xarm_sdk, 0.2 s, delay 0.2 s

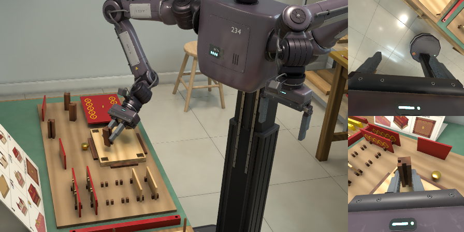R 367 -303 93, 85 9 -52, 11 -99 0, 23. L 361 363 424, 0 0 -100, 0 -100 0, 110. Base. Camera 1466 938 1103, -66 -57 -48, -67 74 6
right.set_servo_cartesian([367.4, -303.0, 93.2, -180.0, -58.8, 6.2])
right.set_gripper_position(178)
left.set_servo_cartesian([360.6, 363.3, 424.4, 179.9, 0.2, -0.1])
left.set_gripper_position(850)
base.move(0.0, 0.0, 0.0)

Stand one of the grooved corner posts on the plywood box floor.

right.set_servo_cartesian([348.2, -298.4, 76.6, -180.4, -67.7, 17.8])
right.set_gripper_position(3)
left.set_servo_cartesian([360.9, 362.6, 425.0, 179.9, 0.1, -0.1])
base.move(-0.1, 0.0, 0.0)
